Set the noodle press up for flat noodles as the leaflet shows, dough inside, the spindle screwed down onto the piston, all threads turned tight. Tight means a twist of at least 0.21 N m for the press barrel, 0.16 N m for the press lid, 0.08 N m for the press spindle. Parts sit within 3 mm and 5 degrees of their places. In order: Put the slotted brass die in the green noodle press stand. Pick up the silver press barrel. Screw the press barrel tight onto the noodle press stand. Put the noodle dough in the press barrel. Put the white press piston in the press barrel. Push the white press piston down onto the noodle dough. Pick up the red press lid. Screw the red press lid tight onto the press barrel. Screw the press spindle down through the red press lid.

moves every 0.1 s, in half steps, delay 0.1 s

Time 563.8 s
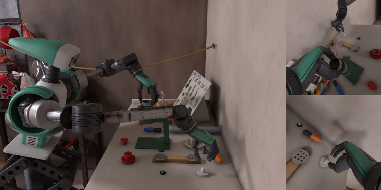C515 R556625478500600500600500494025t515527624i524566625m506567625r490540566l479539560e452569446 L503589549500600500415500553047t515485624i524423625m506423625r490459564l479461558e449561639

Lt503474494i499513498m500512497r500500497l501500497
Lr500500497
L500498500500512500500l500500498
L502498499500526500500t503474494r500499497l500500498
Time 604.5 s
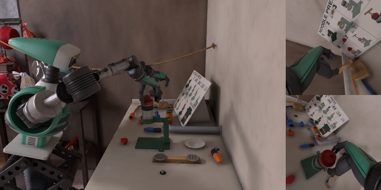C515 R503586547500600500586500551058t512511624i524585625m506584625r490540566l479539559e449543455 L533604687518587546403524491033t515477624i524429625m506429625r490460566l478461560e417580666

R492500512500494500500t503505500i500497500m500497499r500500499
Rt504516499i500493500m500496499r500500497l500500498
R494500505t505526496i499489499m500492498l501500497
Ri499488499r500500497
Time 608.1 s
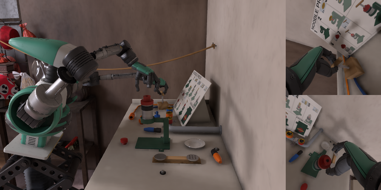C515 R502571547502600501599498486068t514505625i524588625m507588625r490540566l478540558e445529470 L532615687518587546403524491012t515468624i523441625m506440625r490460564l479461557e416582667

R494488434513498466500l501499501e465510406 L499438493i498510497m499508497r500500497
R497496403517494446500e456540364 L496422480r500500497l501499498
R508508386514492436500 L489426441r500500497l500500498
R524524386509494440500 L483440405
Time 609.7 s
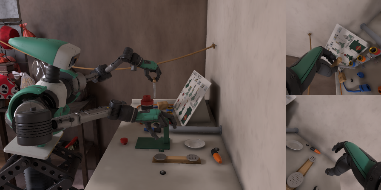C515 R519601490556583500583444501070t515504625i524589625m507589625r491540566l479539559e420565421 L514573607522587544403523502012t515468624i524442625m506441625r490457556l478458551e439570653

L470456387500508500500
L471454385498508501500e542442435
L473452387497508500500e524410438
L472448390499508498500e507398437
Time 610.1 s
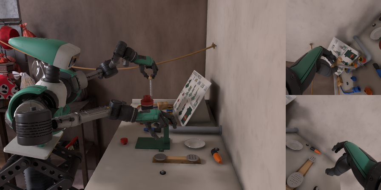C515 R519602490556583500583444501070t515504625i524589625m507589625r491540566l479539559e421565421 L508563582524587542403524507012t515468624i524442625m506441625r490457556l478458551e448557639

L475448390499506498500e498396426
L478446390500506500500e490400417
L483446396e484414416
L487452407499504498500e485436421
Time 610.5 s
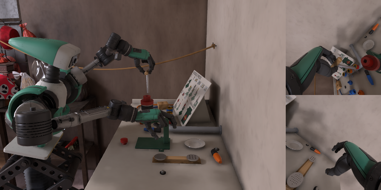C515 R519601490556583500583444501070t515504625i524589625m507589625r491540566l479539559e421565421 L504551558526587542403524511012t515468624i524442625m506441625r490457556l478458551e446536621

L491474437e493468445
L497496469e501492473
L501504489
hold
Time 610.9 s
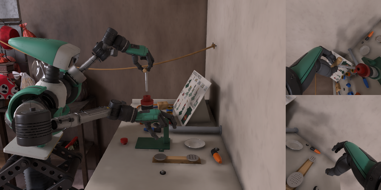C515 R519602490556583500583444501070t515504625i524589625m507589625r491540566l479539559e421566421 L503549548527587541404524512012t515468624i524442625m506441625r490457556l478458551e446532613

hold
L498498501500502500500
hold
hold
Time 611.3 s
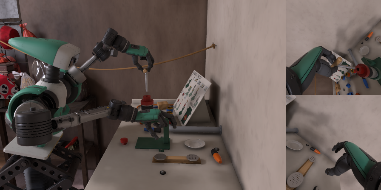C515 R519601490556583500583444501070t515504625i524589625m507589625r491540566l479539559e420565421 L503549549527587541404524513012t515468624i524442625m506441625r490457556l478458551e446532613

hold
hold
L499510498503500500500
L499524498504500502500
L499526498504500502500
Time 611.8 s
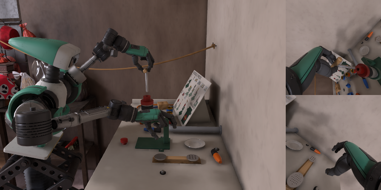C515 R519601490556583500583444501070t515504625i524589625m507589625r491540566l479539559e420565421 L503551548527587542404524513012t515468624i524442625m506441625r490457556l478458551e447533613

L500522500
L500518500
L498516501
L497516500
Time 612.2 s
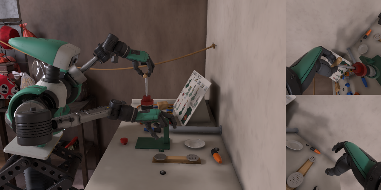C515 R519602490556583500583444501070t515504625i524589625m507589625r491540566l479539559e421565421 L503555548527586543404523513012t515468624i524442625m506441625r490457556l478458551e448534613

L499514498
L500508500
hold
hold
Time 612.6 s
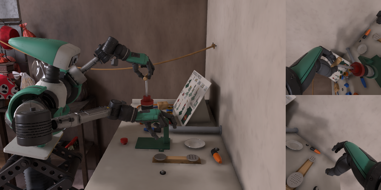C515 R519601490556583500583444501070t515504625i524589625m507589625r491540566l479539559e420565421 L503557548527586543404523513012t515467624i524441625m506440625r490457556l478458551e448535613

hold
L497502505500538503500e491512555
L494502508500578503500
L492502512500602500500
L495502512499612498500t502487496i498508497m500507497e477580622
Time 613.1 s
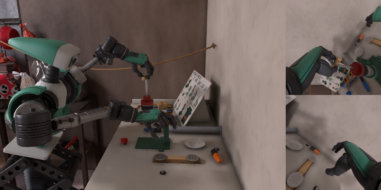C515 R519602490556583501583444501070t515504625i524589625m507589625r491540566l479539559e420566421 L502558548540587530415522548012t515467624i524441625m505440625r490457556l478458551e446542631

L495502512500608500500t500495499i499503499m500502499e478582597
L502502512498592504500t500501500i500499500m500499500e490568556
L522498510498554525500m500499500
L539496509502518548500
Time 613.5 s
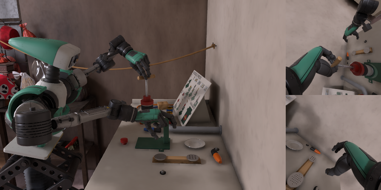C515 R519601490556583500583444501070t515504625i524589625m507589625r491540566l479539559e420566421 L502558549549587500463521591014t515468624i523440626m506439625r490457556l478458551e443554643

L546496505506504563500t500501500i500500499
L548498504507502564500m500499500
L539498496505500546500t499506500i500492500m500493500r500501502l500501501
L526498484t499504500i500494501m500496500r500502504l500501504
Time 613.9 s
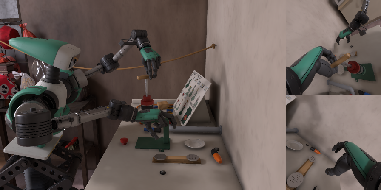C515 R519601490556583500583444501070t515504625i524589625m507589625r491540566l479539559e421566421 L511558550504600500466502594018t515471624i524439625m506438625r490457556l478458551e453552624

L516498473500500503500t500507500i500493500m500494500r500501503l500501503
L513498466t500503500i500498500m501498500r500503504l501502503
L509500461t500508500i500494500m501493500r500501505l501501504e505490469
L502500456t500503500i500498500m500497500e502488472
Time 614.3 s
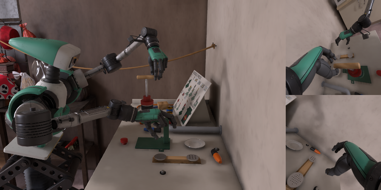C515 R519601490556583500583444501070t515504625i524589625m507589625r491540566l479539559e421565421 L514558544499600500466500594033t514479624i524431625m506431625r490460561l478461555e456550617

L491498455t501508499i500494500m500494500r500499503l500500503
L480502457t501503500i500498500m500498500r500500502
L469498463t501508499i500493500m500493500r500500502l500500502
L458500472t502504500i500497500m500497500
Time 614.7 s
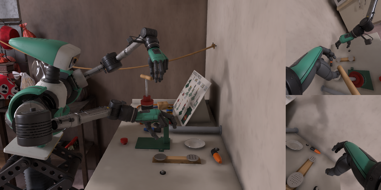C515 R519602490556583500583444501070t515504625i524589625m507589625r491540566l479539559e421566421 L512558535500600500466500594046t514487624i524426625m506426625r490460565l478461559e456549613

L450500487t502508500i500492500m500493500
L447500503t502505500i500496500m500497500
L454500523t501510500i500492500m500492500e488500544
L464500538t501505500i500497500m500497500e483502551
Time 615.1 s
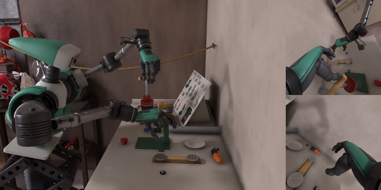C515 R519602490556583501583444501070t515504625i524589625m507589625r491540566l479539559e420566421 L502558532500600500466500594059t515494624i524419626m506419625r490460566l478461560e455549617

L483500551t501509499i500493500m500493500
L506500557501500502500t500505500i500497500m500496500
L544498549t499509499i500492500m500492500
L578502531t499503500i500497500m500496500
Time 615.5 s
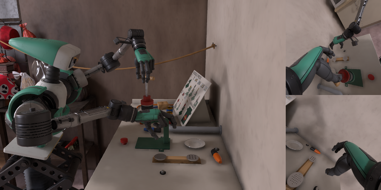C515 R519601490556583500583444501070t515504625i524589625m507589625r491540566l479539559e420566421 L500558544500600500465500594076t517503624i524412626m506412625r490460566l478461560e452551627

L582504486t498506500i500493500m500493500
L566502436e520484409
L516502413t499502500e512482427
L462500417t499497501e500488472
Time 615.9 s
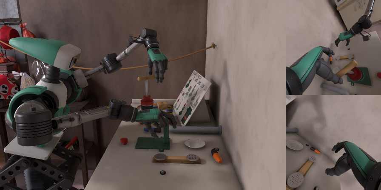C515 R519601490556583500583444501070t515504625i524589625m507589625r491540566l479539559e421565421 L515559538499600500465500594092t515511623i524404626m506404625r490460566l478461560e456549611

L425500461t501496501
L411500515t502495501
L444500563t502496501
L493502587t501498500
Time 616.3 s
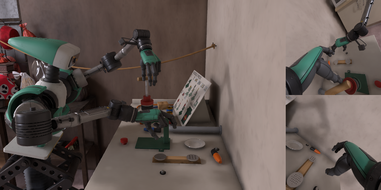C515 R519601490556583501583444501070t515504625i524589625m507589625r491540566l479539559e421565421 L500559533501600500466500594086t514504625i524404626m506404625r490460566l478461560e454550622

L542502569e490508529
L580502529t500500499
L577500477
L550502429
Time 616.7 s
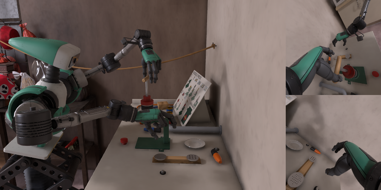C515 R519601490556583500583444501070t515504625i524589625m507589625r491540566l479539559e420566421 L511560545500600500465500594085t516504624i524404626m506404625r490460566l478461560e455551619

L497500416t499499500
L444500430
L418498480t500498501e486496546
L417500536e479502581
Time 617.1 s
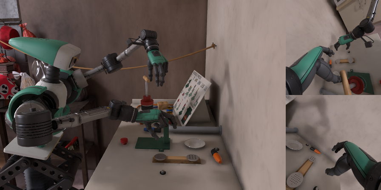C515 R519602490556583501583444501070t515504625i524589625m507589625r491540566l479539559e421566421 L507560529500600501466499594085t514504624i524404626m506404625r490460566l478461560e456549615

L458502575e479512581
L511502588t501501500e484516558
L557502559t501502500
L586502512
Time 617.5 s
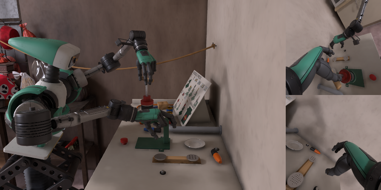C515 R519601490556583500583444501070t515504625i524589625m507589625r491540566l479539559e421566421 L503561545500600500465500594083t516502625i524404626m506404625r490460566l478461560e453552626

L572502458
L534502419t499500500
L479500419t499499500e505488456
L431500443e492492512
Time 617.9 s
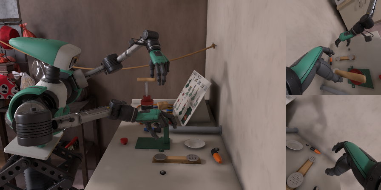C515 R519602490556583500583444501070t515504625i524589625m507589625r491540566l479539559e421566421 L514561534499600500466499594086t515505625i524404626m506404625r490460566l478461560e457550611

L415500498e485500557
L427500553e480510582
L467500575t501500500e479514575
L507500573e483512551
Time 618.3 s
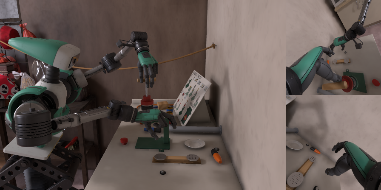C515 R519601490556583501583444501070t515504625i524589625m507589625r491540566l479539559e420565421 L499561537501600500465500594084t515503625i524404626m506404625r490460566l478461560e453551625

L528502552
L534500528
L532498513t499500499
L524500506
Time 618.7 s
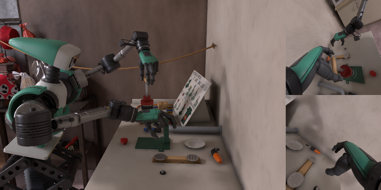C515 R519602490556583500583444501070t515504625i524589625m507589625r491540566l479539559e420566421 L505562546500600500465500594084t519503625i524404626m506404625r490460566l478461560e453553627

L514500504t494500499
hold
Lt492500500
L503498500t491500500
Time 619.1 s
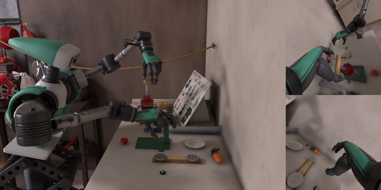C515 R519601490556583500583444501070t515504625i524589625m507589625r491540566l479539559e420566421 L507562547500600500465500594084t520503624i524404626m506404625r490460566l478461560e453553626

Lt490499500
L496494501t489499500
L488490502t488498499
L490478501
L494468500t493498499
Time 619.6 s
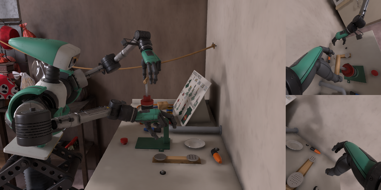C515 R519601490556583500583444501070t515504625i524589625m507589625r491540566l479539559e421566421 L505561547500600500465500594085t514504624i524404626m506404625r490460566l478461560e453552627

L488444507496492493500
L474420519492480481500t504500501e467462533
L456414535484468466500t507501501e447472571
L441424547477462454500e429490599
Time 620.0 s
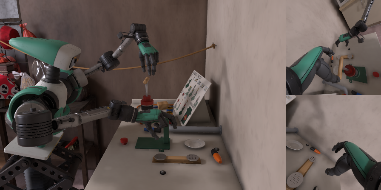C515 R519602490556583501583444501070t515504625i524589625m507589625r491540566l479539559e421566421 L502547549510599496456508589083t510502624i524404626m506404625r490460566l478461560e446546634

L432442560473462452500
L433458567471464459500
L448474557478474474500
L468484540490486488500
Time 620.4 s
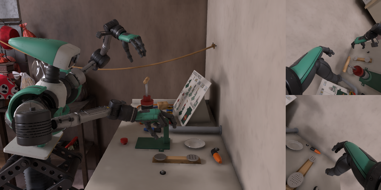C515 R519601490556583501583444501070t515504625i524589625m507589625r491540566l479539559e420566421 L489534562545588485441542569084t514503624i524404626m506404625r490460566l478461560e429550654

L486492520496494495500
hold
hold
hold
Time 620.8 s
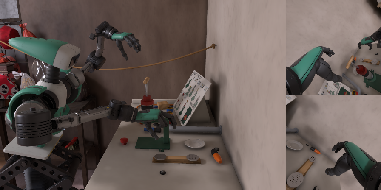C515 R519602490556583500583444501070t515504625i524589625m507589625r491540566l479539559e420566421 L487533566549586484440546565084t515503624i524404626m506404625r490460566l478461560e427551656

hold
L500500500
hold
hold
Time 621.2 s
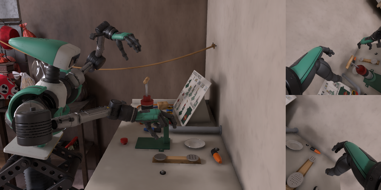C515 R519601490556583500583444501070t515504625i524589625m507589625r491540566l479539559e421566421 L487533566548586484440546566084t515503624i524404626m506404625r490460566l478461560e427551656

hold
hold
hold
hold
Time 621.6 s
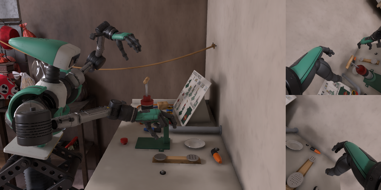C515 R519601490556583500583444501070t515504625i524589625m507589625r491540566l479539559e421566421 L487533566548586484440546566084t515503624i524404626m506404625r490460566l478461560e427551656

done
